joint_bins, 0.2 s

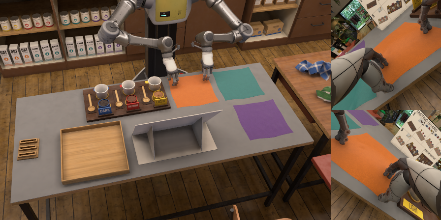R joints 76 55 -98 131 29 -74 106, 568 -111 839, 2 1 -100, 100 5 2, 61, tips 12 12 135, 26 89 136, 7 90 136, -11 44 71. L joints 46 43 -61 129 25 -91 75, 568 97 840, 2 -1 -100, -99 13 -2, 62, tips 12 -12 135, 26 -90 136, 6 -90 135, -11 -43 71. Torso joints 647. Base. Camera 2008 -614 2231, -64 21 -74, 27 96 3

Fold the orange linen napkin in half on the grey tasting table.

127 128 128 128 127 128 128 151 128 128 128 128 128 128 128 128 128 128 128 128 127 127 127 128 125 127 129 153 128 128 128 128 128 128 128 128 128 128 128 128 128 128 128 128
